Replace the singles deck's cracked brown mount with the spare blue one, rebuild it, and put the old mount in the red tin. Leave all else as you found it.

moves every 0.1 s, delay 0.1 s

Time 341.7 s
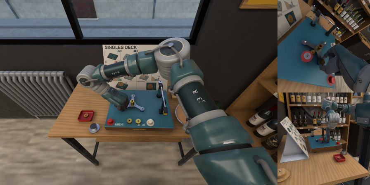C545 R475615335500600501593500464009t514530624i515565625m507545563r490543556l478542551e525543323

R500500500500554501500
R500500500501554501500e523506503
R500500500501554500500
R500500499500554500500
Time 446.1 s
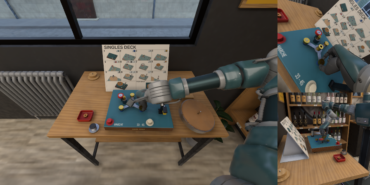C545 R502614335499600499470500595009t515529624i515564625m507544569r490540561l479540555e586538308

R499499498501553499500t501512497m500500497r500500497l500500498e450495528
R499499498501554499500
R499499498501554499500m500500497r500501498l500501498
R499499498500554499500e458503516
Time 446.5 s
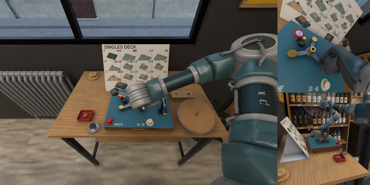C545 R502614335499600500545500589010t515529624i515564625m507544566r490540559l479540553e566537318

R499499498500553499500e460495511
R498499498500553499500m500501498r499501499l500501499e463487506
R498499498501553499500e471493504
R498499499501553499500e480503504
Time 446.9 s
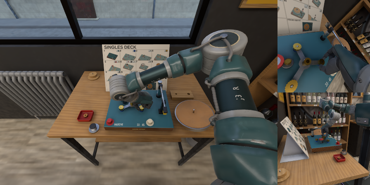C545 R502614334500600500595500531010t515529624i515564625m507545563r490541557l478541552e551534321

R498499499500553500500i502485496r500501499l500501499e487500502
R498499499500553500500
R498499499501553500500e502506501
R499500500501553500500
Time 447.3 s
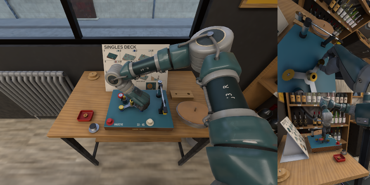C545 R502614334500600500589500455010t515529624i515564626m507545563r490542556l478542551e548536322

R499500500500553501500
R499500500500552501500t502511497i502487496r500501500
R499500500501552500500t502510497
R499500500501553500500t502509498i502488497
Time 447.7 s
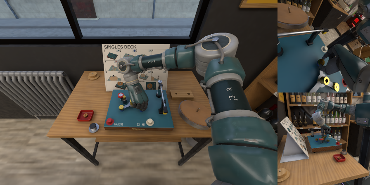C545 R501614335500600500532500405010t515529624i515564626m507545563r490543556l478542551e557539321

R500500500501553500500
R500500500500539501500t501510497i502487496
R500500499500518501500
Rt502509498i502488497
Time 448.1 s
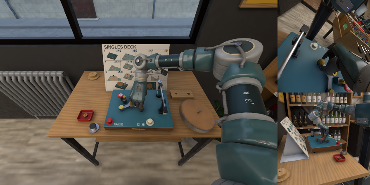C545 R501614335500600499468499405010t515529624i515564626m507545563r490543556l478542551e569541318

hold
Rt502513497i502486496
Rt501510497i501488496
R500500499500496500500t500504499i500495499
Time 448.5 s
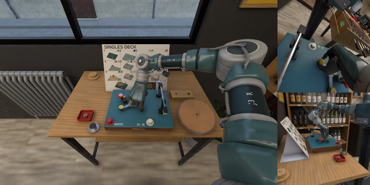C545 R501614335500600500468499405010t516529624i516564626m507545563r490543556l478542551e569541318

R500500499500490500500t500499500i500501500
R499500499501475500500t500499500
R499500498501460500500t500498500i501501500
R499499498500451499500t500497500i501501500e465497510
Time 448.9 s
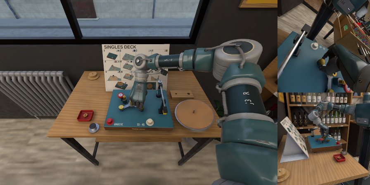C545 R501614335499600500493500400013t516528624i515566626m507545563r490543556l478542551e562541320

R499499498500448499500t500495500i500504500m500500501
R499499498500448499500t500497500i500505499m500499505r500500503l500499501
R500499498500448499500i500503499m500498507r500498506l501498505
R500498498500448500500m499498508r500499504l500498504e484492501
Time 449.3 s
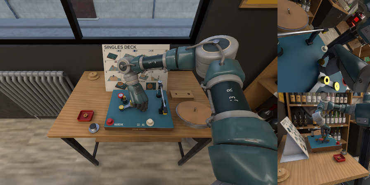C545 R501614334500600500564500423018t515524624i516570626m507544566r490543558l478541551e551539322

R500499498500449500500m499500506r500498505l501498506
R500499498500449499500i499500500r500498504
R500499499500448499500l501500504e500487497
R500499499500448500500m500500501r500500502l500500502
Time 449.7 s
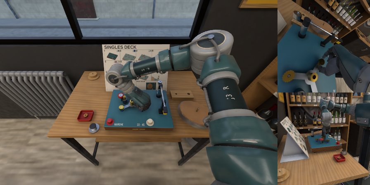C545 R502614334500600500599500489019t515523624i515571625m506543573r490540564l479539558e549534322

R500500499500449500500i500499500m500500501
R501500499500449500500r500500501
R500499499500449500500e526489491
R500499499500449500500
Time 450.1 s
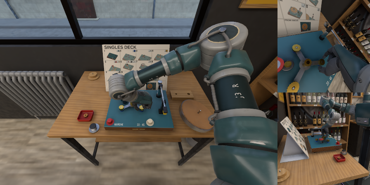C545 R502614335500600500579500561018t515523624i515571625m506543574r490540566l479539559e557530319

R500499499500449500500
R500500499500448500500e550508483
R499500499500448500500e558520479
R500500499500449500500e560526474
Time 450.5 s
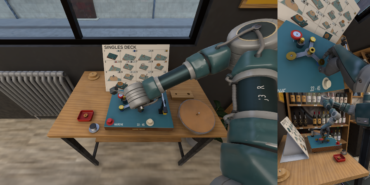C545 R502614335500600500515500599018t515523624i515571625m506543574r490540566l479539559e577532312

R500500500500450501500
R499499500500466501500
R499499500500486501500
hold
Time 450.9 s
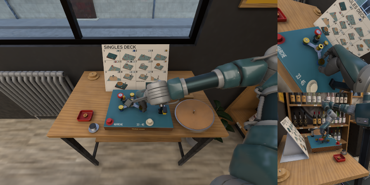C545 R502614335501600500457500590018t515523624i515571625m506543574r490540566l479539559e590537305

hold
hold
hold
Rt500499500
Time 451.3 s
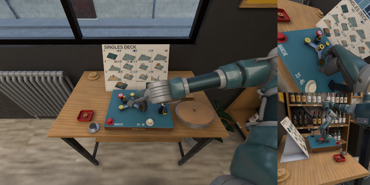C545 R502614335500600500457500590018t515523624i515571625m506543574r490540566l479539559e591537304

Rt500504500i500496500
hold
Ri500495500
Rt500503500i500495500m500500501
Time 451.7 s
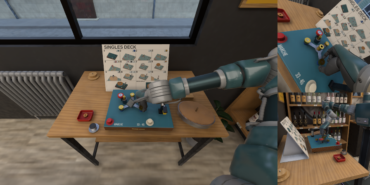C545 R502614335500600500457500590014t515527624i515567625m506543574r490540566l479539559e591537304

Rt500503500
Rt500501500i500499499
Rt500503499i501494498m500500499r500500499
Rt500508498i501490497m500500497r500500497l501500498
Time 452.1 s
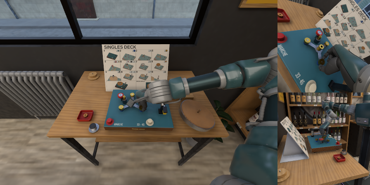C545 R502614335500600500457500590012t516528624i515566625m506543574r490540566l479539559e591537304

Rt501511497i502487497
Rm500500497r500500497l501501497
R499500498500513500500t501511497i502487497m500500497r500500497e493507507
R499500498500534500500i501487496m500500497r500500497l500500497
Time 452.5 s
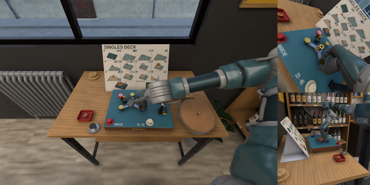C545 R502614335500600500459500591010t516529624i516564625m506543571r490540562l479539557e590538305

R499500498500549499500t501512497i502486496m500500497r500500497l500500498
R499499498501553499500m500500497r500500497l500500498
R499499498501554499500i502486496m500500497r500501497l500501498e450497525
R500500498500554499500t503512497i501487496m500500497l500501498
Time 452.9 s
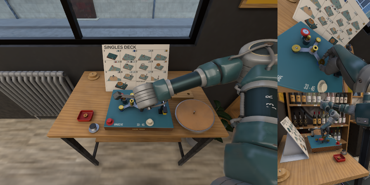C545 R502614335499600500526500596009t514529624i517564625m506543567r491540559l479540554e571538316

R499499498500554499500e456500516
R499499498500553499500m500501498r499501499l500501498e457489510
R499499498500553499500e461482505
R499499498500553499500e470489503
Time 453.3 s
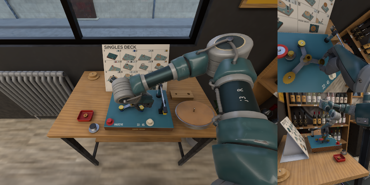C545 R502614334499600500587501549010t515529624i516564625m506544564r490541557l478541551e554534321

R499499499500553499500m500501499r500502499
R499500499500553500500
R498500499501553500500e498511503
R498499499501553500500
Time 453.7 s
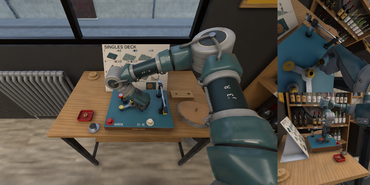C545 R502614334500600500596500473010t515529624i516564625m506545563r490543556l478541551e549537322

R498499499500552500500
R499500499500552500500
R499500499500553500500e522507497
R499500500500553500500t502508498i500491497
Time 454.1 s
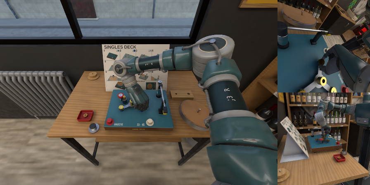C545 R501614334500600500549500413010t515529624i516564625m506545563r490543556l478541551e555541322

R499500500501553500500t502504499i500495499
R499500500501552500500m500499501r500500501l500500501
R500500499500539501500m500499502
R500500499500518501500t500505499i501493498
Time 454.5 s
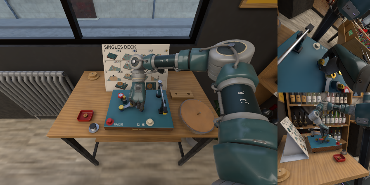C545 R501614335500600500476500403011t516529624i515565626m506545563r490543556l478541551e569542318

R499500499500504500500i501494498
R499500499l501500501
Rt501505499i500495499r500499501
Rt501504499i500496499
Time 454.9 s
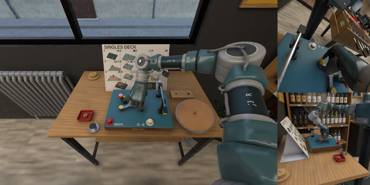C545 R501614335500600499467500405011t516529624i516564625m506544565r490543557l478541552e570542318

R500500499500496500500t500502500i500498500r500500499
R499500499500490500500t500499500i501500500r500501499l499500499
R499500498500475500500i500501500
R499500498500459500500t500498500i500501500
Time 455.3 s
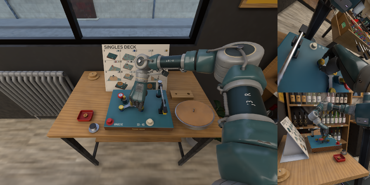C545 R501614335500600500478500402012t516528624i516566626m506544565r490543557l478541552e566543319

R499499498500451500500t500497500i500502500
R499498498500449500500
R500499498500448499500l501500501
R500499498500448499500i500502500m500499504r500498503l500500503e478492503
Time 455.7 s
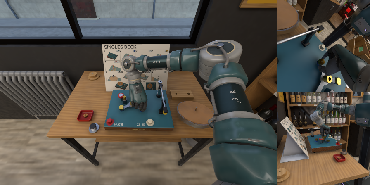C545 R501614334499600500547500412016t516525624i516568626m506544565r490543557l477541551e554542322

R500499498500448500500t499499500m500500506r500499503l501498505e482484500
R500498498500448500500m500500506r500497504l500499503e484479498
R500499498500448499500m500500505r500497504l501498503
R500499499500448500500l501499503e499485496
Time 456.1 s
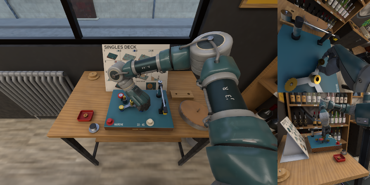C545 R502614334500600500595500470018t515524624i516570626m506544571r490540561l478540556e548535322

R501500499500449500500m500500502r500500502
R501499499500449500500m500500502r500500502
R500499499500449500500r500501501l500500501
R499499499500449500500r500501501l500500501
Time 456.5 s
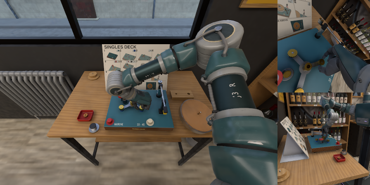C545 R502614334500600499589500545018t515524624i516570626m506543574r490539564l479539559e554530320

R500499499500449500500r500501501
R500500499500448500500
R500500499500448500500r500500501e551509484
R499500499500448501500e561523479
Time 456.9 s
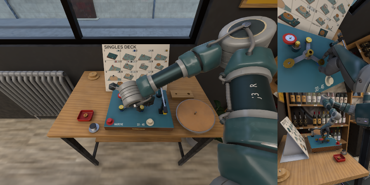C545 R502614335500600500533500594018t515524624i516570626m506543574r490540565l479539559e570529314

R499500499500449501500e561527474
R500500500500450501500e553525471
R499499501500466501500
R500499501501486501500
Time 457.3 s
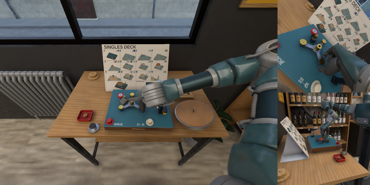C545 R502614335501600500462500593018t515524624i516570626m506543574r490540566l479539559e590538305

hold
hold
hold
Rt500502500i500497500
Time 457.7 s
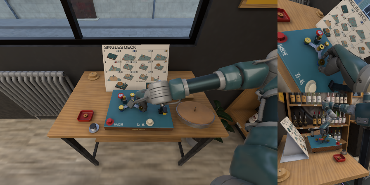C545 R502614335500600501457500590018t515524624i516570626m506543574r490540566l479539559e591539304

Rt500504500i500495500
Rt500504500i500495500
Rt500504500i500496500
Rt500501500i500499499
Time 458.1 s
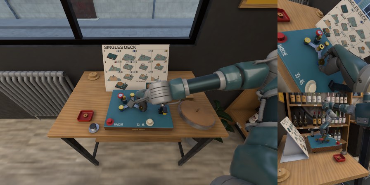C545 R502614335500600500457500590012t515527624i516566626m506543574r490540566l479539559e591539304

Rt500506499i500492498m500500499r500501499l500500499
Rt501513496i502485495m500500497r500500497l501500498
Rt502518494i503480493l501501497
R499500498500504500500m500500497r500500497
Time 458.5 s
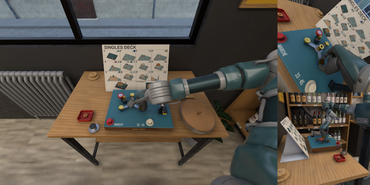C545 R502614335500600500457500590010t515529624i515564625m507543573r490540564l479539558e591539304

R499500498499522500500t502518495i503481494m500500497r500500497l501500497
R499499498499542500500m500500497r500500497l500500498
R498499498500552499500m500500497r500500497l500500498
R498499498501554499500m500500497r500500497l500500498e448497528
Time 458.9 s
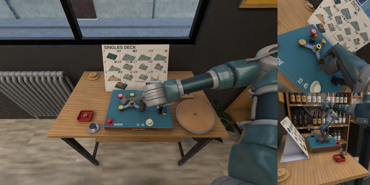C545 R502615335499600499496501600009t514530624i516564625m507544569r491540560l479539555e579539312

R498499497501554499500
R498499497501554499500m500500497r499501498l500501498
R498500498500555499500e456497514
R498499498500555499500t504516495i502483494m500500497e458484508
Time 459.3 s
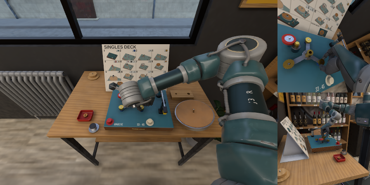C545 R502614334499600500568501573009t513530624i516564625m507544565r490540558l479540552e560538320

R498499498500554499500m500501498r500501499l500501499e465487505
R498499499500554499500t505515495e472492503
R498499499500555500500i502484495r500502499l500501499
R498499499501555500500e492508503
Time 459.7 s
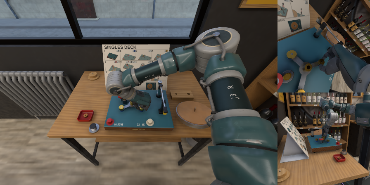C545 R502615334500600500600500502009t515530624i515564625m507545563r490541556l478541551e549535322

R499499500500554500500t503517495i503482494
R499499500500551500500i503481494
R499499500500533500500
hold
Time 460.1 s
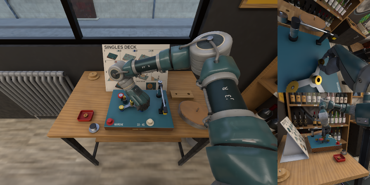C545 R502614334500600500575500434009t513530624i515564625m507545563r490543556l478542551e550539322

Rt506517495i503482494
Rt506516495i503484494
Rt506514496i503485495
R499499499501507500500i502486495
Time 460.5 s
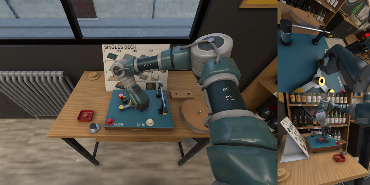C545 R501614334500600500573500431009t513530624i516564625m507545563r490543556l478542551e550539323

R499500500501526500500t505516495i502483494e508502499
R499500500500543500500t505518495i502482494
R500500501500550500500t506518494
R500500500501552500500
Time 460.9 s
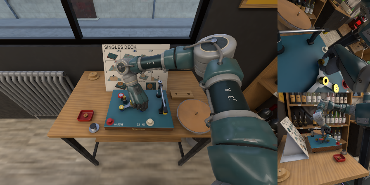C545 R501614335500600500537500407009t513530624i516563625m507545563r490543556l478542551e557540322

R500500500501552500500e535501490
R499499499500493500500
hold
hold
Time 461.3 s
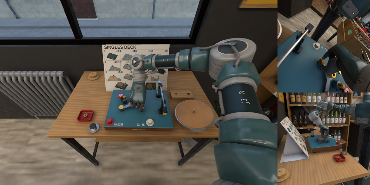C545 R500614335500600500514500401009t515530624i515564625m507545563r490543556l478542551e558541321

hold
hold
R502500499t502516495
hold
